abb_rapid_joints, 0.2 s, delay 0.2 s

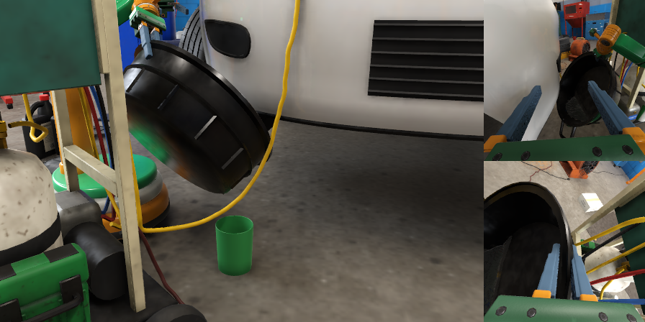R joints -5 7 -18 129 -50 -106 -151, 325 -299 618, 35 -71 -61, -62 -66 42, 15. L joints -66 20 41 140 126 -59 91, 231 137 716, 61 -77 -18, -79 -62 1, 80. Torso joints 529. Camera 704 -1255 720, -16 93 -34, 99 17 0
T_ROB_R: MoveAbsJ [-4.8,6.7,-17.7,129.2,-49.5,-105.6,-150.8], vmax, fine, tool0;
T_ROB_R: g_MoveTo 14.7;
T_ROB_L: MoveAbsJ [-65.7,20.3,41.4,140.3,126.1,-59.0,91.4], vmax, fine, tool0;
T_ROB_L: g_MoveTo 80.0;
Set_torso [528.9];

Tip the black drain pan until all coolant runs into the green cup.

T_ROB_R: MoveAbsJ [-2.9,6.0,-12.8,123.0,-48.2,-104.2,-145.8], vmax, fine, tool0;
T_ROB_R: g_MoveTo 0.0;
T_ROB_L: MoveAbsJ [-65.7,20.1,41.5,140.2,126.2,-59.2,91.2], vmax, fine, tool0;
